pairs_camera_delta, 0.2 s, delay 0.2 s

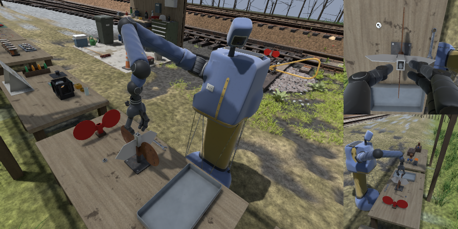R -198 86 1029, -7 82 56, 68 -37 63, 38, tips 0 -31 176, 15 29 178, -15 29 178. Base. Camera 945, 6 -82 -56

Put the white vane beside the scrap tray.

position x=+0 y=+4 z=+3 rotation rx=+0.0 ry=-0.1 rz=+0.0 grip=+1 thumb thumb_x=+0 thumb_y=+0 thumb_z=+0 index index_x=+0 index_y=+0 index_z=+0 middle middle_x=+0 middle_y=+0 middle_z=+0 | base forward=+0 left=+0 turn_left=+0.0
